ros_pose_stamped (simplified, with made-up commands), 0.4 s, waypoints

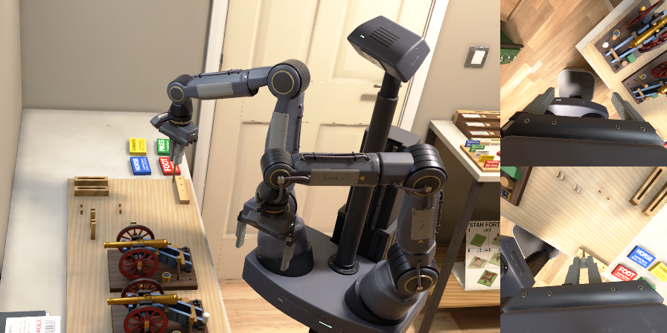R 76 -537 172, -1 0 -100, -9 -100 0, 13. L 371 -65 251, 0 0 -100, 0 -100 0, 110. Base. Camera 1512 482 1208, -76 -41 -50, -54 83 14
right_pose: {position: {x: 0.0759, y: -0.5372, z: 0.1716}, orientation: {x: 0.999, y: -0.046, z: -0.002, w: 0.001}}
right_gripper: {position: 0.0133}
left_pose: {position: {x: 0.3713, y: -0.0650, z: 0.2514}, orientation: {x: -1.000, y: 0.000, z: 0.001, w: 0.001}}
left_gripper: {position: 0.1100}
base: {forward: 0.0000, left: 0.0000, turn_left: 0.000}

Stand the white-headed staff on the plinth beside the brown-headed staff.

right_pose: {position: {x: 0.1975, y: -0.4587, z: 0.2070}, orientation: {x: 1.000, y: -0.029, z: -0.002, w: -0.003}}
right_gripper: {position: 0.0003}
left_pose: {position: {x: 0.3712, y: -0.0649, z: 0.2514}, orientation: {x: -1.000, y: 0.000, z: 0.001, w: 0.001}}
